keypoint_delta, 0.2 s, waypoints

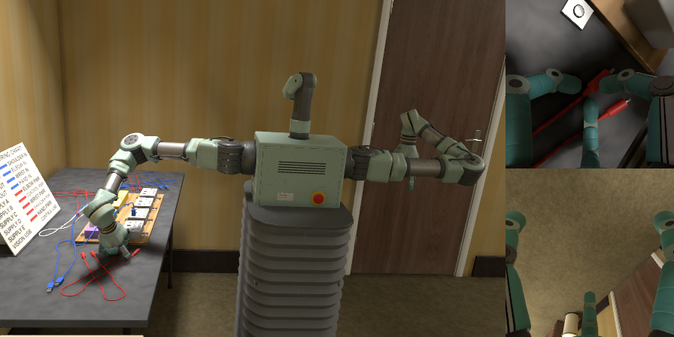R 622 446 1535, 0 100 0, -8 0 100, 142, tips 0 -82 147, 71 41 147, -71 41 147. L -416 714 1304, 13 86 49, 23 -51 83, 23, tips 0 20 133, 18 -9 132, -17 -8 132. Base. Camera 719, 2 27 96, 100 -7 0

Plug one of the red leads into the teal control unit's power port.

R499500500 L500502500499503496502496507t500496500i496501501m504501501 B500500500
